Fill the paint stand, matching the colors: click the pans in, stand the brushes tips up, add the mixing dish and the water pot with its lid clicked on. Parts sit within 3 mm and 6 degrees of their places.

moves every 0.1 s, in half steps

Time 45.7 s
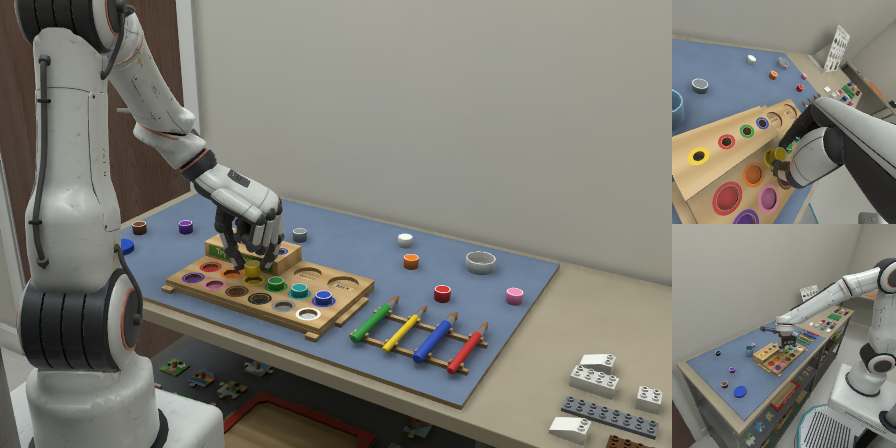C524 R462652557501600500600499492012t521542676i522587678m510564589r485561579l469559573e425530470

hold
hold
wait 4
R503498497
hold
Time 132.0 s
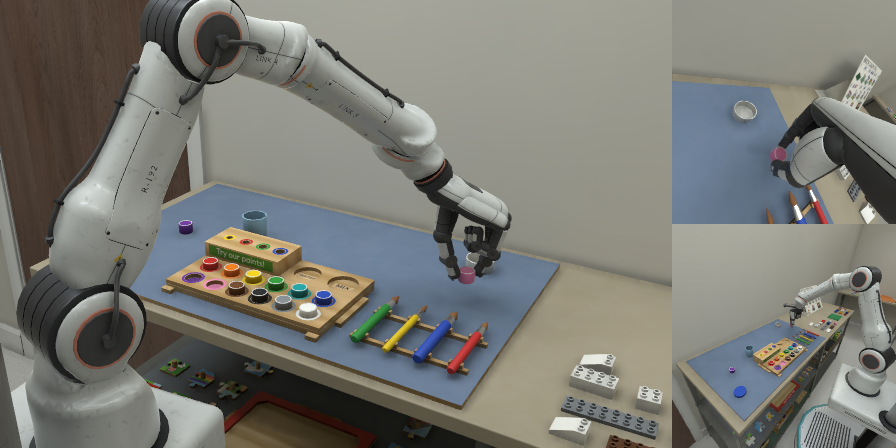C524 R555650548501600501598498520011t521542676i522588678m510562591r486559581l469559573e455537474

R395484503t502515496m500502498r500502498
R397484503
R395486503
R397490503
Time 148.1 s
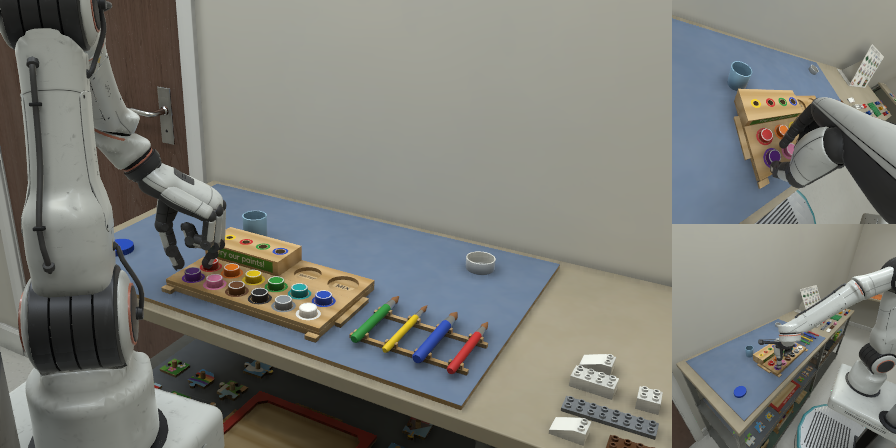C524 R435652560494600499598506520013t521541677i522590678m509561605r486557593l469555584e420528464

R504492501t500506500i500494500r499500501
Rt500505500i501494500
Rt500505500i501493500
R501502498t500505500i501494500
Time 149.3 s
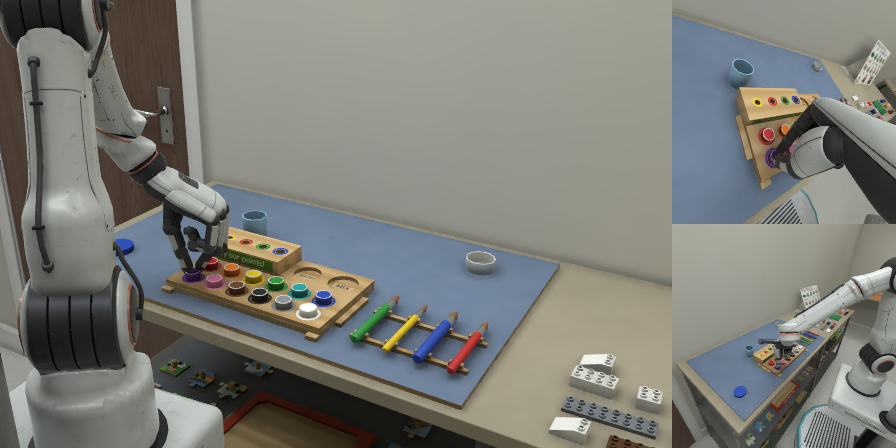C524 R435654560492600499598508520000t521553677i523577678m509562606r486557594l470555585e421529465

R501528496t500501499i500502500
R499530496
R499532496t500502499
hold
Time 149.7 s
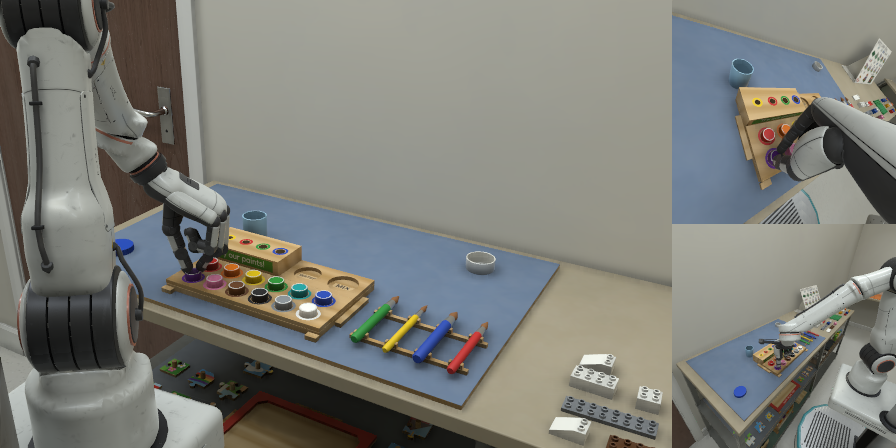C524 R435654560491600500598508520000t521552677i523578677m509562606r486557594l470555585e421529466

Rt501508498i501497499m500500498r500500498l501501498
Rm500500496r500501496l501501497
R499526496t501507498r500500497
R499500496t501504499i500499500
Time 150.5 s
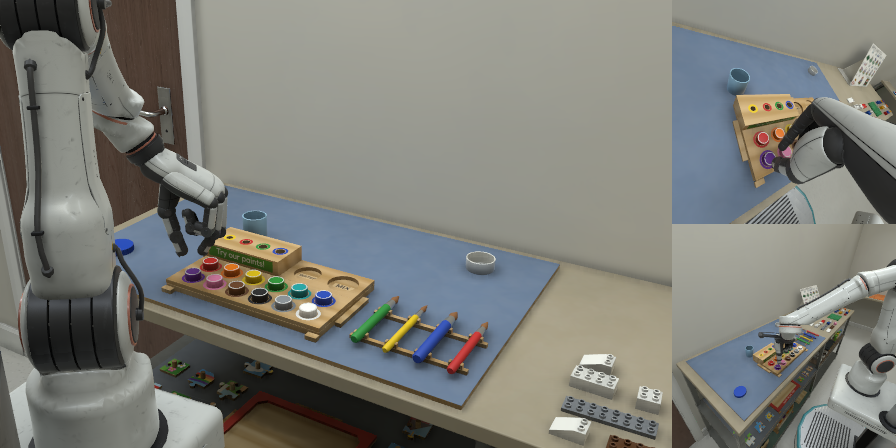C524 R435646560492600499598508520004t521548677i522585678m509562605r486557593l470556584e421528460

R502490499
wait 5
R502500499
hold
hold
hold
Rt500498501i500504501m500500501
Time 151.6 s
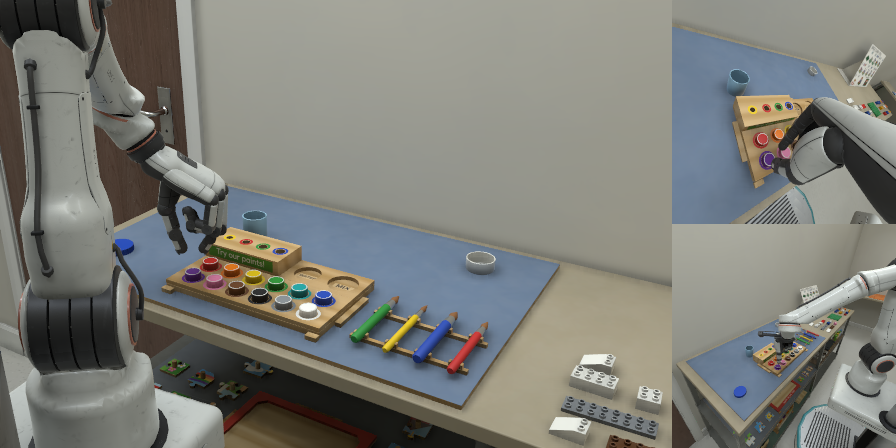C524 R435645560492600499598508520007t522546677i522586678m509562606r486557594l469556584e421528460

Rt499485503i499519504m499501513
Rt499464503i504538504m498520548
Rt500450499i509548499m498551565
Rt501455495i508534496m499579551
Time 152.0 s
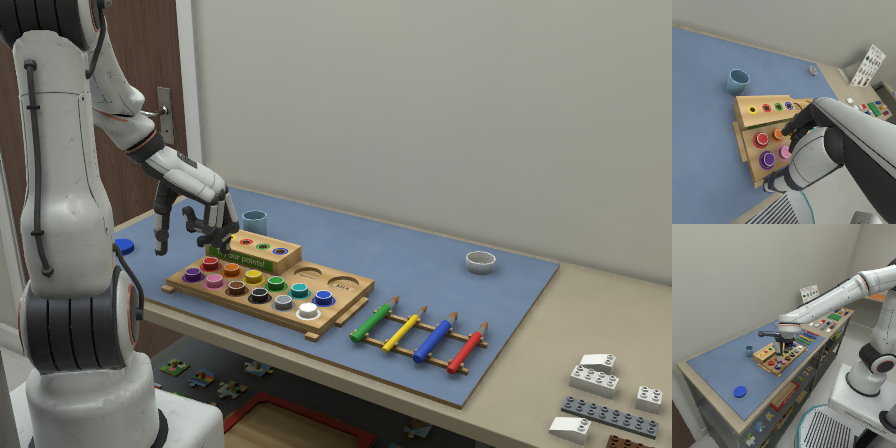C524 R435645560492600499598508520091t521502679i528632681m507597668r486557594l469556584e421528460

Ri508524495m502558521
Rm502535502
Rm502514499
Rm501508500
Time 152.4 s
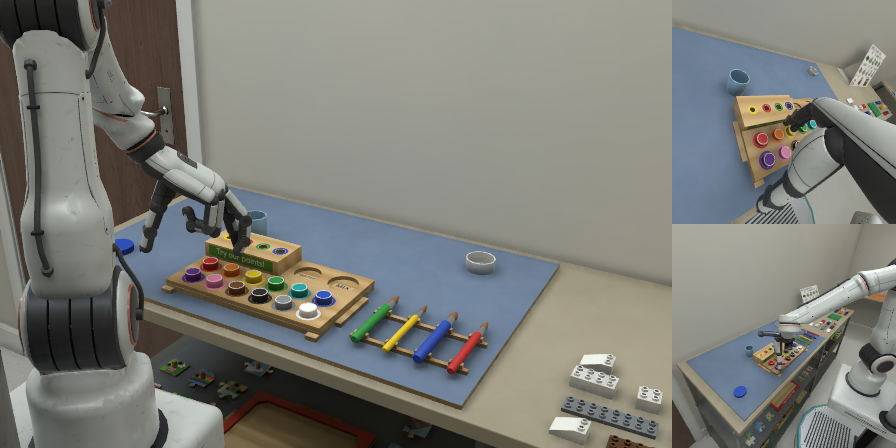C524 R435645560492600499598508520136t522485675i534649677m509648677r486557594l469556584e421528460

hold
hold
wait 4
R510496493t500510502i500496501m500495500
R521492488t500516502i500490501m500490500
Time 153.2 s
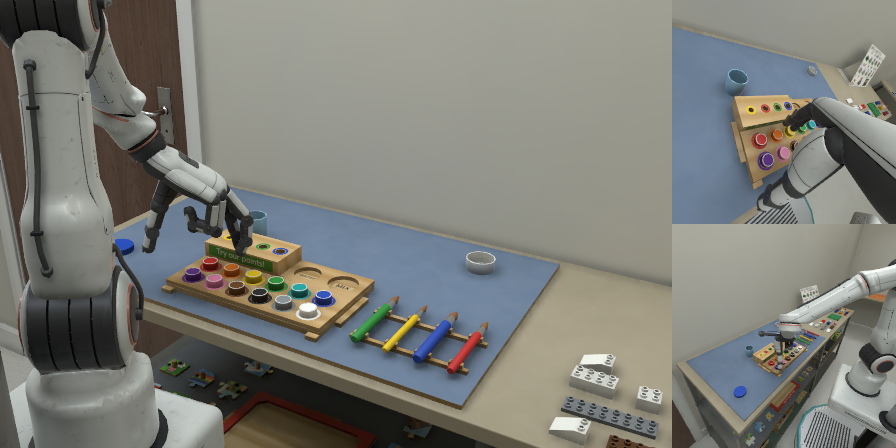C524 R436644559492600499598508520134t522490676i534645678m509646678r486557594l469556584e422528460

R537484483t500516501i500487501m500488500
R552480477500502500500t500511500i500489500m500488500
R572472467498506501500t500510500i500490500m500488500
R584468461496512499500t500513500i500490500m500488500
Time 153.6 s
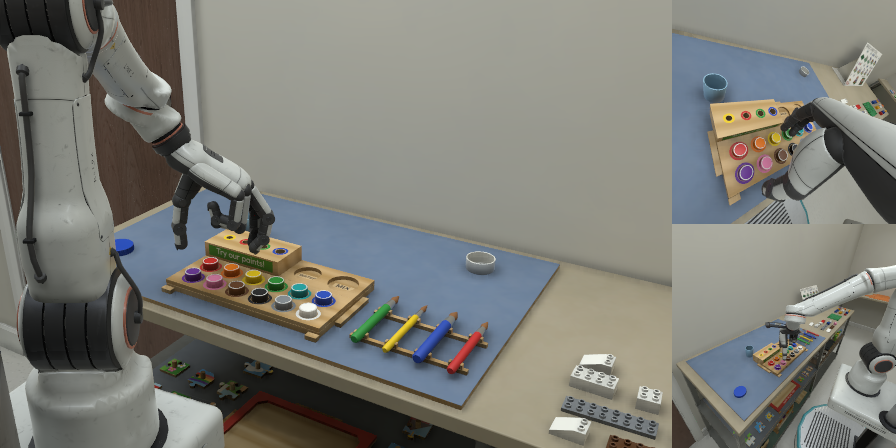C524 R449639554491600498598509517101t522507677i534630678m509630678r486557594l469556584e423527453

R590464459495518497500t500512500i500490500m500488500
R591464461493520496500t500510500i500490500m500488500
R591466461493522496500t500509500i500490500m500488500
R589466462493522496500t500509500i500489500m500488500
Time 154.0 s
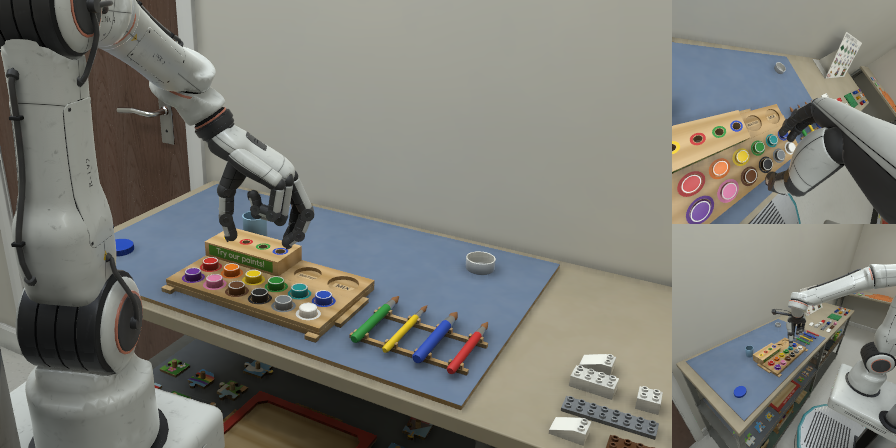C524 R469632545491599495600509501073t522521677i534616678m509614678r486557594l469556584e424526449

R590466459491524496500t500508500i500489500m500488500
R591466461491526496500t500508500i500488500m500488500
R593466461491526496500t500509500i500487500m500488500
R591466461490526495500t500510500i500487500m500488500
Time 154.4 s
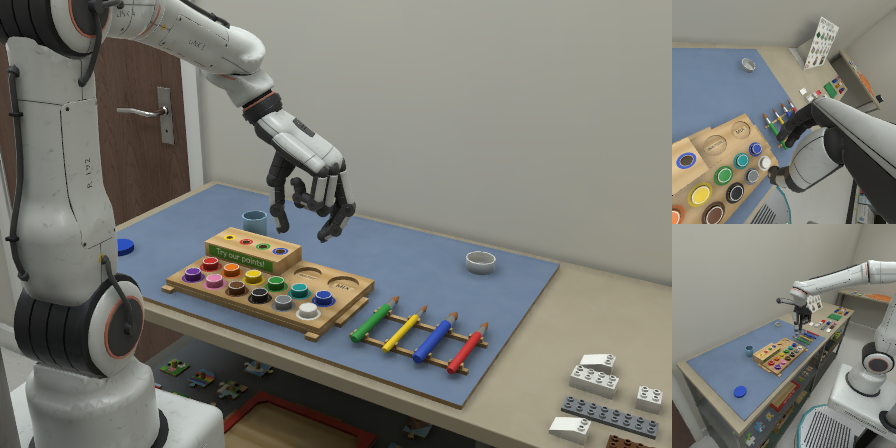C524 R489624536491599491598508482046t522532677i534600679m509598678r486557594l469556584e426526451

R589466462490524495500t500510500i500493500m500495500
R589466462491524496500t500504500i500493500m500495500
R592466459491524496500t500504500
R593466461491524496500t500502499i500497499
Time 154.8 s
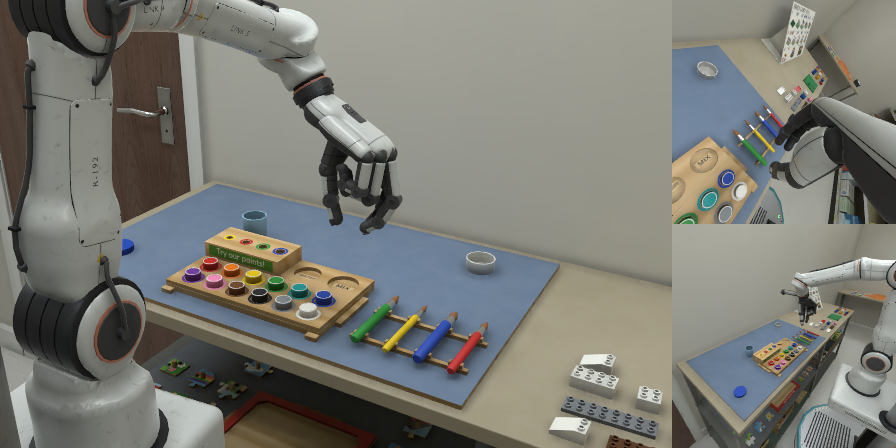C524 R509617527490599487593505464031t522539677i534591679m509592678r486557594l469556584e430527456

R591466461491522496500t500508498i500496499m500496499r500500498l501500499
R591466461493520496500t499502500i500500499m500499500r500500501l501500500
R593466461493518496500i500501500r500500501
R587468462493514496500r500500501l500500501
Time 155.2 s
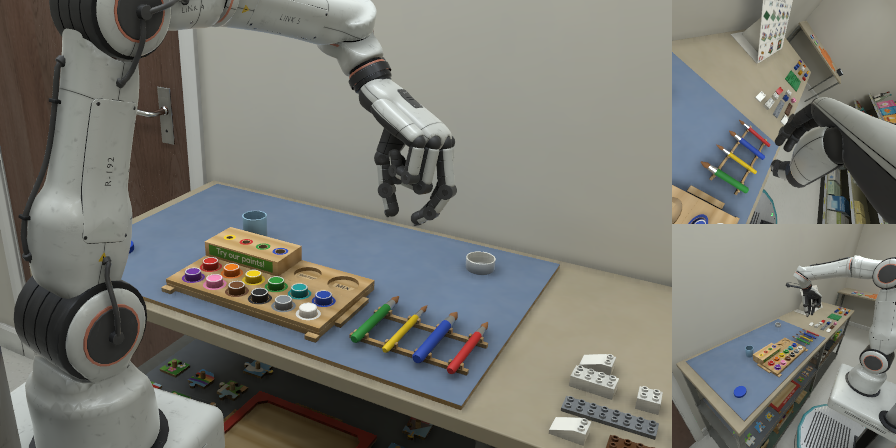C524 R529609518489598483587502451027t521542677i534591678m509590678r486557594l470556584e438529462

R572474467m500501500
R555478474
R535484484499500498500
R520490490
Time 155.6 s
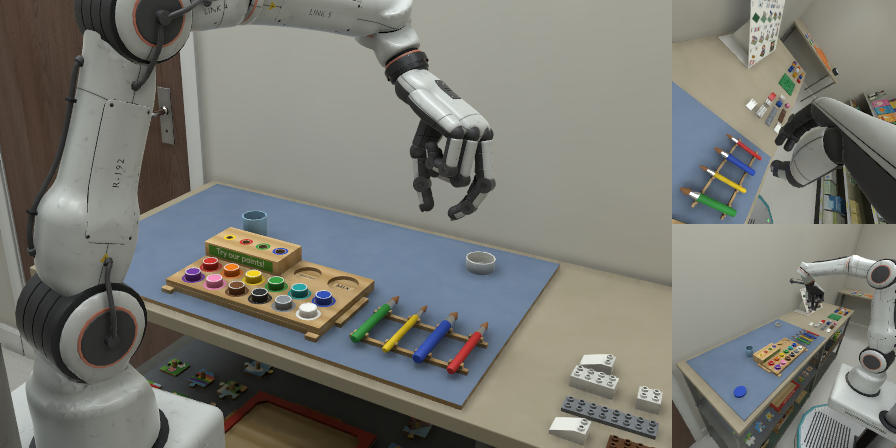C524 R539605513489598482586501449028t521542677i534591678m509591678r486557594l470556585e443531465

R511496495
hold
R499498498
hold
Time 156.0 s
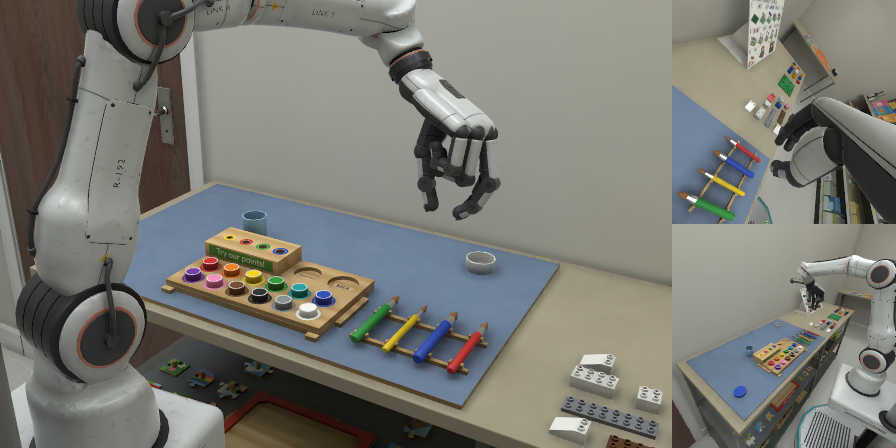C524 R541605513489598482586500449028t521542677i534591678m509591678r486557594l470556585e443531465

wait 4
R498498499
hold
hold
hold
R498502499
R498510499e500510500
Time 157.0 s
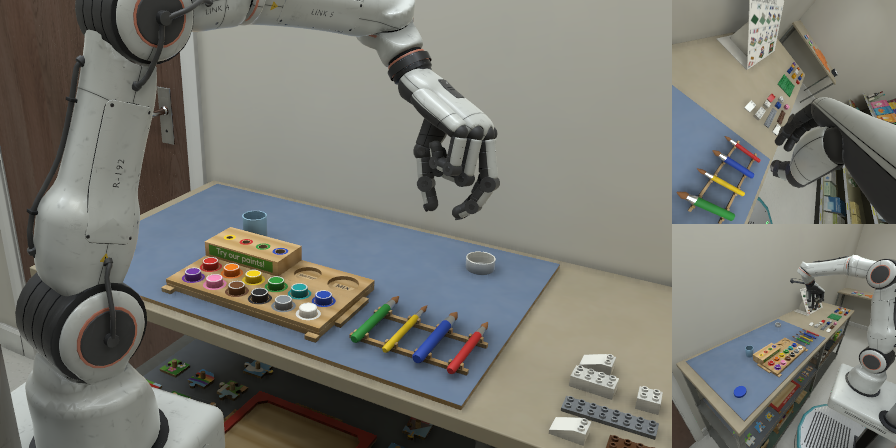C524 R540605513489598482586500449028t521542677i534591678m509591678r486557594l470556585e443531465

R500520500e500524500
R499530498e500536500
R499540498e500542500
R498550499e500544500
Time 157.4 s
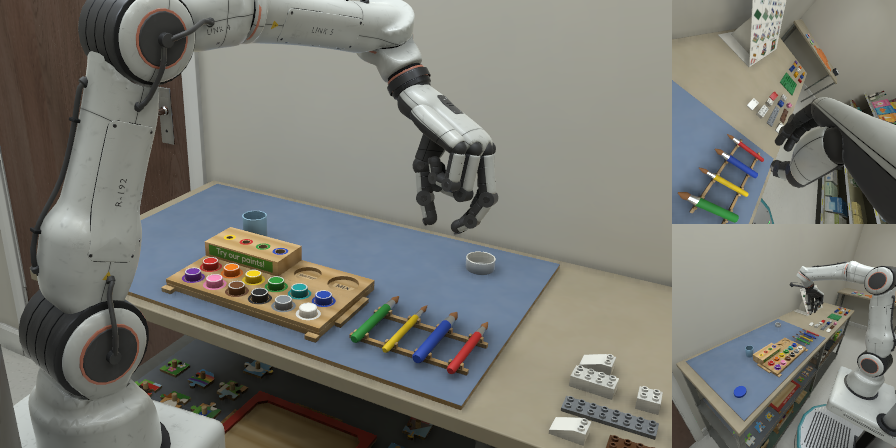C524 R540612513489598482586500449028t521542677i534591678m509591678r486557594l470556585e443538465

R498552499e500542500
R499544498e500540500
R499538498e500540500
R499540498e500542500
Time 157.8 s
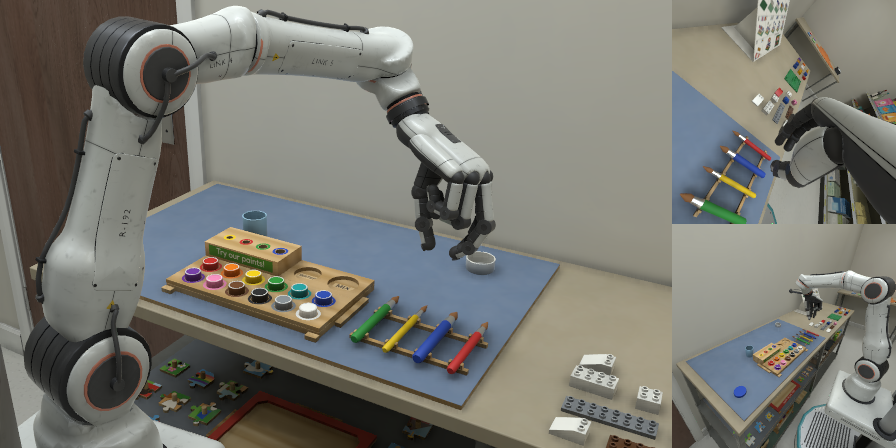C524 R540623513489598482586500449028t521542677i534591678m509591678r486557594l470556585e443547465

R498542499e500542500
R498538499e500540500
R498538499e500540500
R500538500e500540500
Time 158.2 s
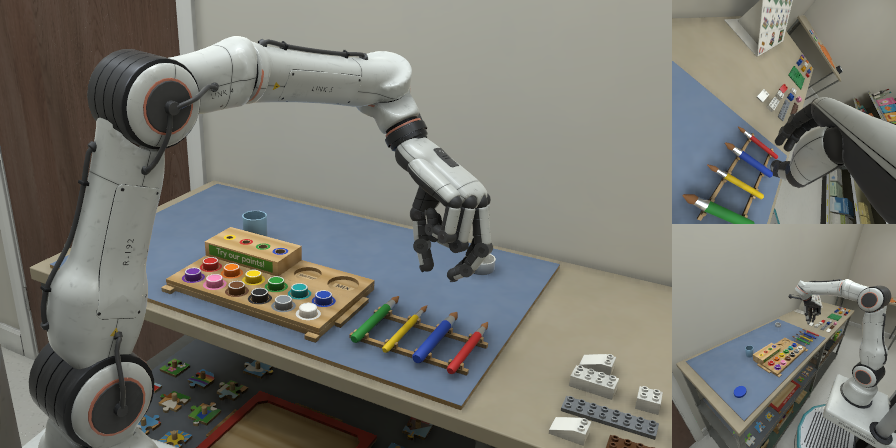C524 R540632513489598482586500449028t521542677i534591678m509591678r486557594l470556585e443556465

R500536500e500540500
R499538498e500540500
R499538498e499540498
R499536498e499540498
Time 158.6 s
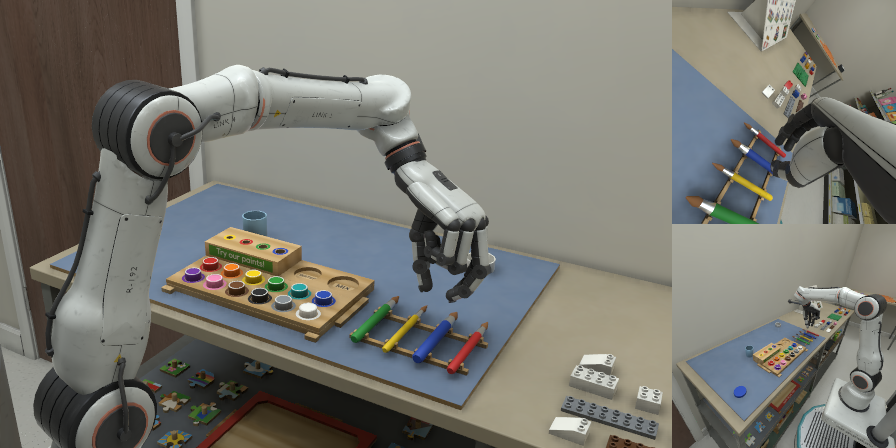C524 R540641513489598482586500449028t521542677i534591678m509591678r486557594l470556585e443565465

R498538499e499540498
R498540499e500540500
R499534498e500538500
R499526498e499538498
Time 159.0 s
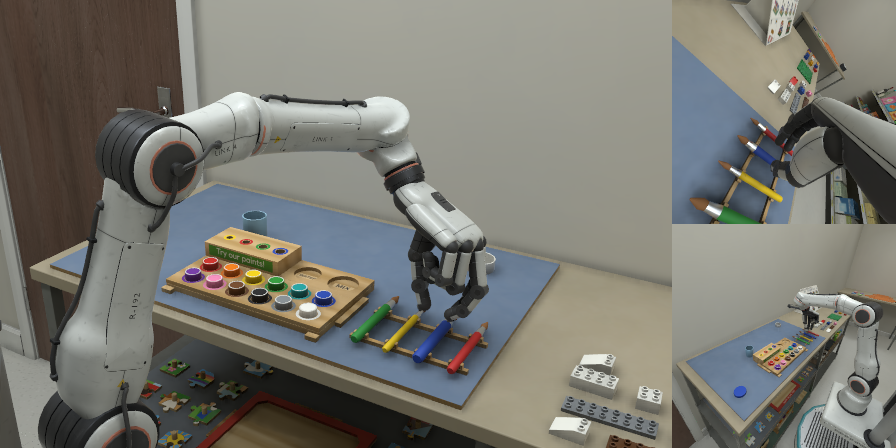C524 R540649513489598482586500449028t521542677i534591678m509591678r486557594l470556585e443573465

R499516498e499530498
hold
hold
hold
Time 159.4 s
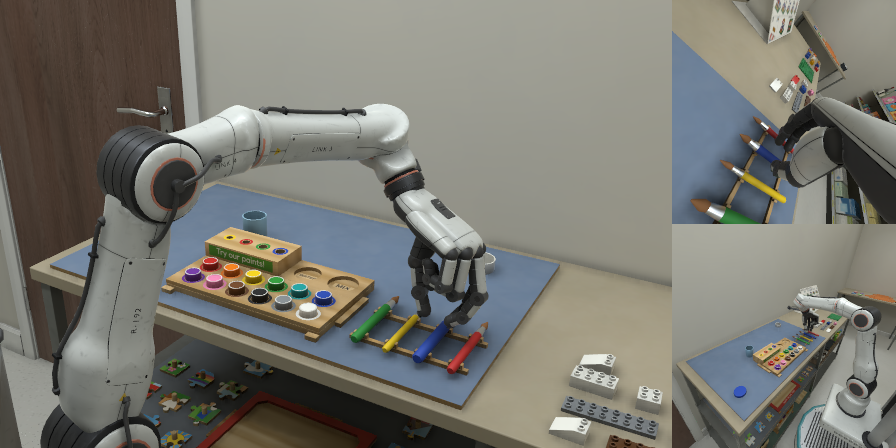C524 R540651513489598482586500449028t521542677i534591678m509591678r486557594l470556585e443577465

hold
hold
R498510501
R498520501
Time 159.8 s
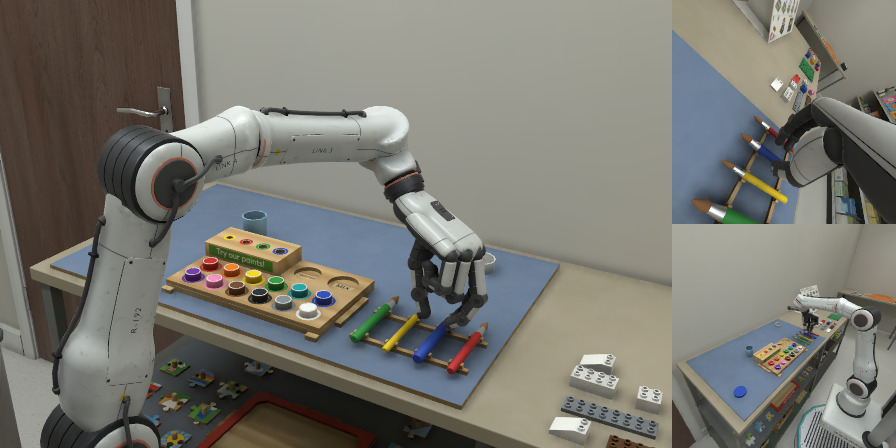C524 R540653513489598482586500449028t521542677i534591678m509591678r486557594l470556585e443577465

R498528499
R498530499
R498528499
R499524498t500504500i500498500m500497500
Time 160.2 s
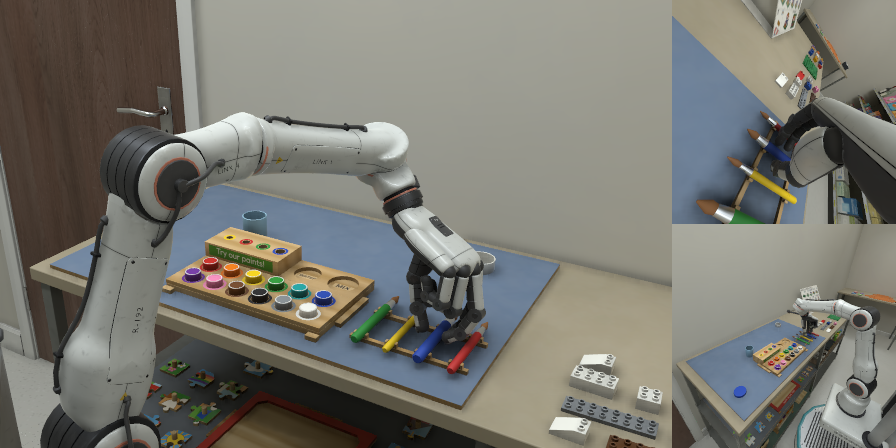C524 R540659513489598482586500449028t521542677i534591678m509591678r486557594l470556585e444578465

R499514498t500506500i500496500m500495500
R499506498t500506500m500495500
R499502498t500505500i500496500m500495500
R501500498t500505500i500496500m500495500
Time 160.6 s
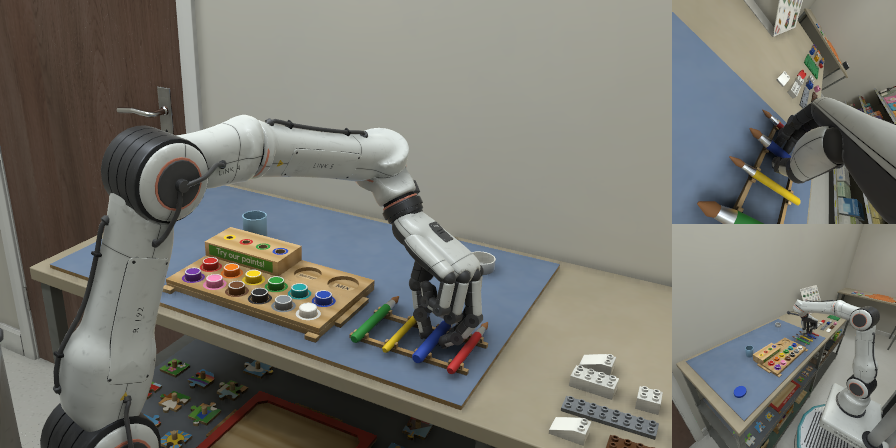C524 R540661513489598482586500449016t521548677i534586678m509585678r486557594l470556585e444578466

Rt500500499i500496500m500499500
Rt500500499i500496500m500501499
Rt500503499i500501500m500498499
Rt501510498i499498499m500495499r500500498l501500499
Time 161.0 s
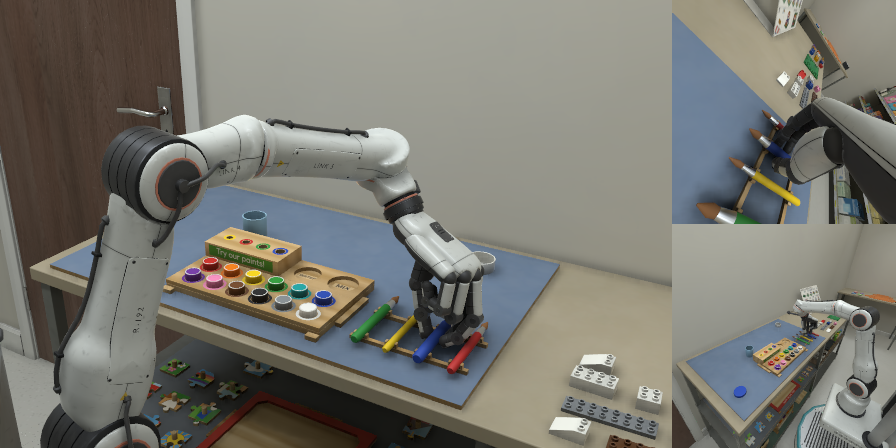C524 R541661513489598482586500449015t521548677i534584678m509584678r486557594l470556585e444578466

Rt502516496i499495498m499492498r500500496l501500496
Rt502520494i499492497m499491496r500500496
R499498498r500500496l501501496
R499492498m500491496r500500496l501501496
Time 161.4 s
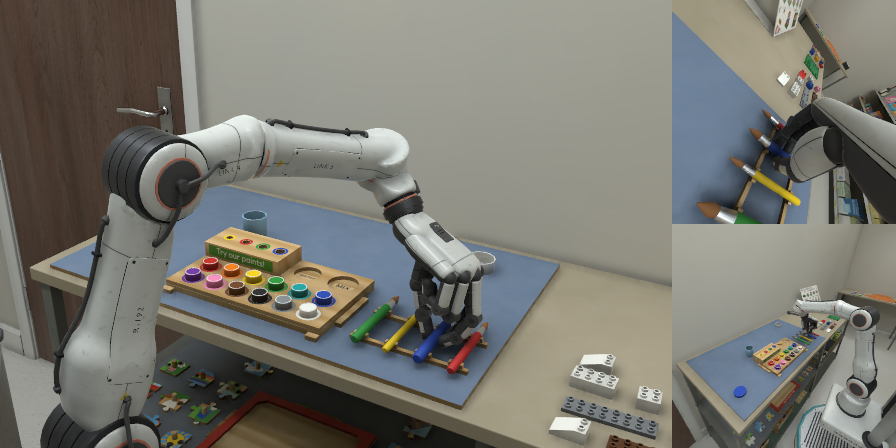C524 R540661513489598482586500449012t521550677i534583677m509583678r486557589l470556580e444578466

R498482499r500500496
R495468504r500501496l500501497
R486456510501500498500r500501496l500501497
R465452523506502492500
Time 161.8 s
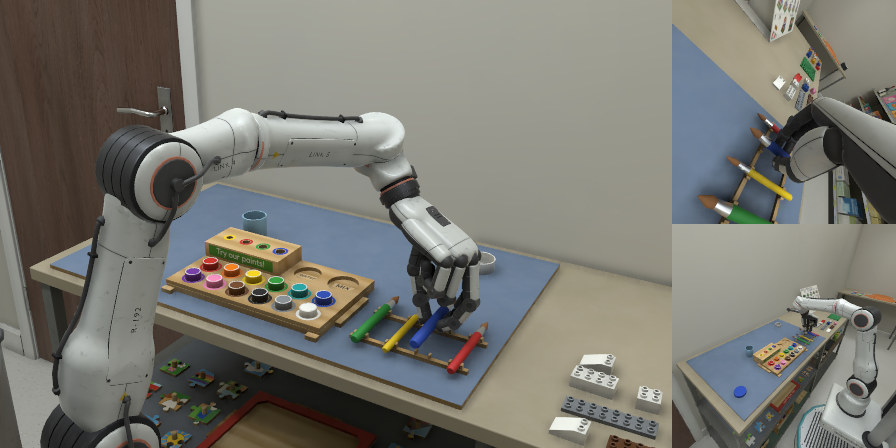C524 R539653515491598483586499449012t521550677i534583677m509583678r486557584l470558575e443577465

R444454537513506486500r500501496l500501497
R435460540517510478500
R438466537520512475500
R441474534522512475500t501518494r499502499l500501499
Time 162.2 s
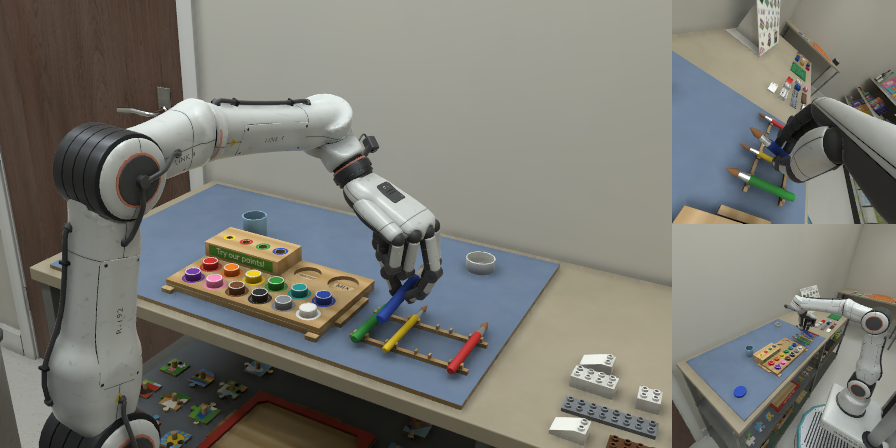C524 R526645524507600497581492442012t521550677i534583677m509583678r486558581l469559573e433574458

R447478532524512474500
R449480532524514474500
R450482529522514475500r500502499
R452486529522512475500
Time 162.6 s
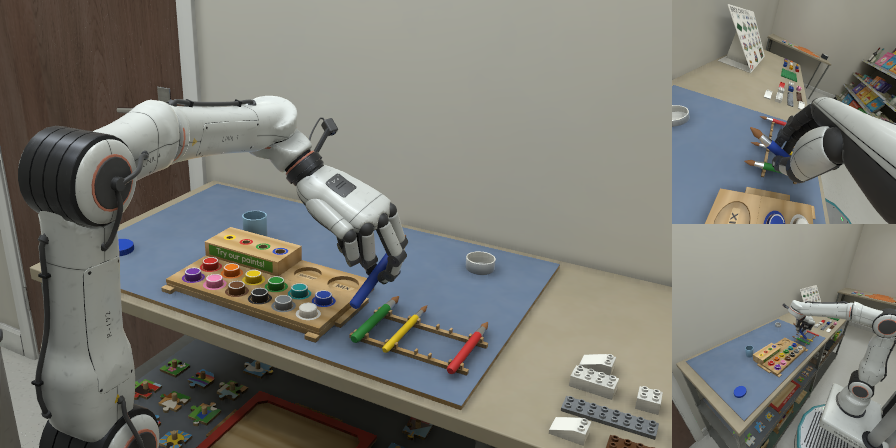C524 R516641532529595512572487432012t521550676i534583677m509584678r486561580l469560572e427573451

R453486526522512475500
R454488528522512475500
R456488527522512475500
R456490527522512475500
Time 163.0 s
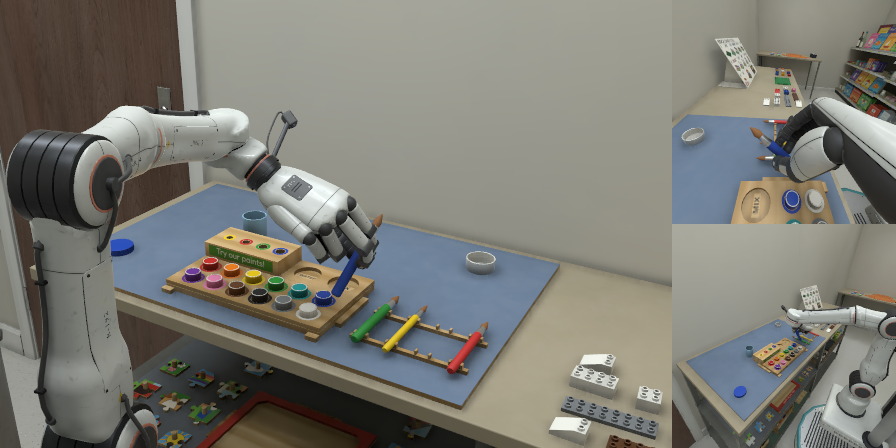C524 R507637539549583524563485424012t521550676i534583677m509584678r486561579l469560572e425573448

R455490530521512473500
R456492529521512473500
R457494531522512475500
R455494532522512475500
